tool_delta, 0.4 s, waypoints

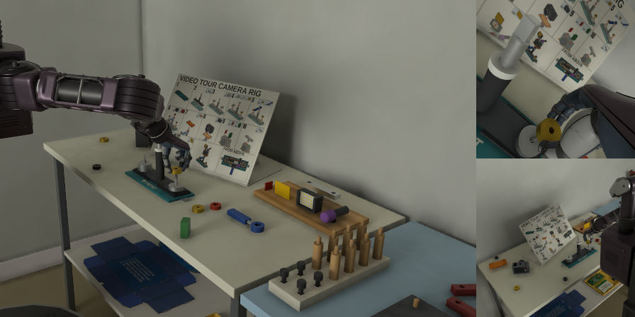R -160 553 1425, 2 100 -1, 79 -1 61, 26, tips 13 20 104, 20 58 105, 5 58 105, -9 36 47, -18 35 43. Base. Camera 636, 1 34 94, 100 -3 0

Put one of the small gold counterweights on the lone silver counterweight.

R501500532500499500485t501514497i499492498m500491497r501499500l501499500 B500500500
